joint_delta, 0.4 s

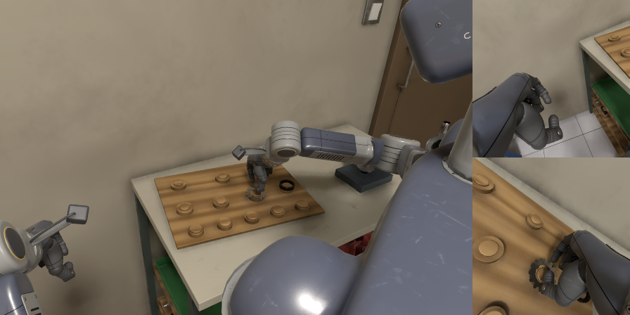R joints 45 72 -83 103 36 -92 76, 532 -203 842, 2 0 -100, 91 -41 1, 7, tips 18 31 107, 18 62 108, 7 43 74, -10 40 64, -21 39 58. L joints 66 52 -46 100 67 -86 5, 502 303 912, 6 -33 -94, -98 15 -11, 11, tips 17 -28 107, 18 -65 108, 6 -44 74, -10 -40 66, -21 -39 60. Torso joints 462. Base. Camera -21 383 1405, 63 -58 -51, -66 -75 4

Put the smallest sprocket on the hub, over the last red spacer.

R478501507502492446550501t500500500i500500500m500500500r500500501l500500501 L500500500500500500500501t500500500i500500500m500500500r500500500l500500500 B500500500
